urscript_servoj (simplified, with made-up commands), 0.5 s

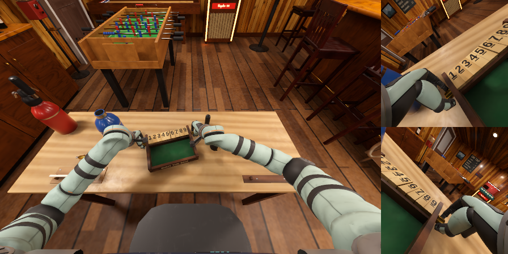R joints 45 31 -55 102 31 -70 81, 510 -15 37, 16 20 -97, 94 26 21, 4, tips 13 27 104, 13 50 105, 6 38 52. L joints 18 38 -20 120 55 -105 90, 443 229 35, -9 -18 -98, -95 -27 14, 12, tips 13 -21 104, 13 -55 106, 6 -36 60. Torso joints 244. Base. Head 0 46. Camera 137 0 582, 60 0 -80, 0 -100 0
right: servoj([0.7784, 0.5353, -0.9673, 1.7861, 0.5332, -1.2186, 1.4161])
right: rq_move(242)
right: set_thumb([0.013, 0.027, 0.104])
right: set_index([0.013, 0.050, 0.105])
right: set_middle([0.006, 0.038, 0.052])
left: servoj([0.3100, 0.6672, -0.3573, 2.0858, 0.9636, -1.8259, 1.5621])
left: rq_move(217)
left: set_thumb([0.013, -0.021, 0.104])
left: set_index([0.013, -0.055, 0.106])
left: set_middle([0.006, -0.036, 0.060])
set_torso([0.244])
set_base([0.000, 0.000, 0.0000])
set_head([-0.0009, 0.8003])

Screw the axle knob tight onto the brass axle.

right: servoj([0.5825, 0.5148, -0.9581, 1.8149, -0.0884, -0.9436, 1.5071])
right: rq_move(253)
right: set_thumb([0.014, 0.041, 0.100])
right: set_index([0.015, 0.038, 0.100])
left: servoj([0.4331, 0.6674, -0.3285, 1.9315, 1.3346, -2.0343, 1.6382])
left: rq_move(255)
left: set_thumb([0.013, -0.033, 0.102])
left: set_index([0.015, -0.042, 0.102])
left: set_middle([0.005, -0.037, 0.060])
set_base([0.000, 0.000, 0.0002])
set_head([-0.0026, 0.8016])
